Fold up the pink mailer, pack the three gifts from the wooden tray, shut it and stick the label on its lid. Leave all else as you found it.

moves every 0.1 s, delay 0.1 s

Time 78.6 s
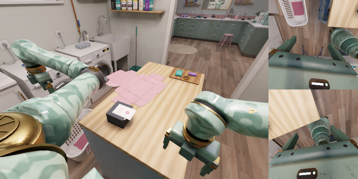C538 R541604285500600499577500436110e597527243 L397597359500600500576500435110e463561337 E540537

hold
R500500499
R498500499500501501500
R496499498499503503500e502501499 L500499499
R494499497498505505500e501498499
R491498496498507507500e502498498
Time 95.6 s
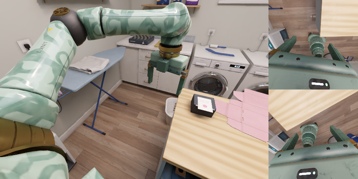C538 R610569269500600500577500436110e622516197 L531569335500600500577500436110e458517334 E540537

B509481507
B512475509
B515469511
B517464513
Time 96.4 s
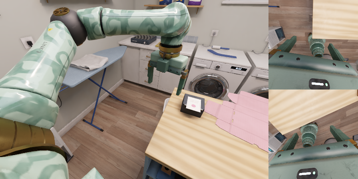C538 R610569269500600500577500436110e622516197 L531569335500600500577500436110e458517334 E540537

B525447519
B526445520
B527444520
B527444520
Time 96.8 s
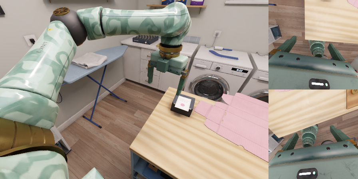C538 R610569269500600500577500436110e618516197 L531569335500600500577500436110e456517335 E540537

B526445520
B526446520
B525448519
B523451518
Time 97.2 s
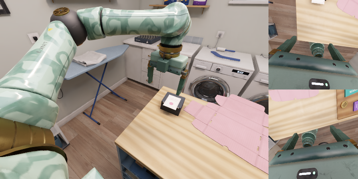C538 R610569269500600500577500436110e622516197 L531569335500600500577500436110e458517334 E540537

B522454517
B520458515
B518462514
B515467512
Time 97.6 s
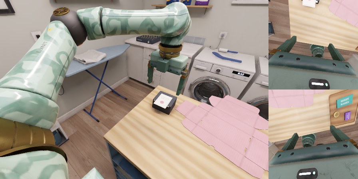C538 R610569269500600500577500436110e619516197 L531569335500600500577500436110e456517335 E540537

B513473510
B510479507
B507485505
B504491503
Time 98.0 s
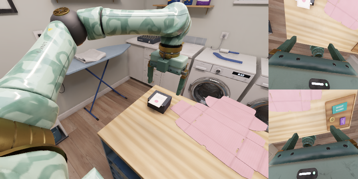C538 R610569269500600500577500436110e620516197 L531569335500600500577500436110e457517334 E540537

hold
hold
hold
E488503
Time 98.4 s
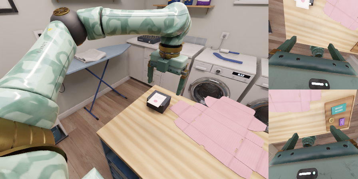C538 R610569269500600500577500436110e622516197 L531569335500600500577500436110e458517334 E540537

E462509
E429517
E400525
E384529
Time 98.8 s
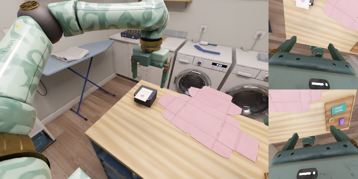C541 R600568288500600500587500451110e624515219 L511568338500600500587500451110e439516324 E530540

E387528
E408522
E442514
hold
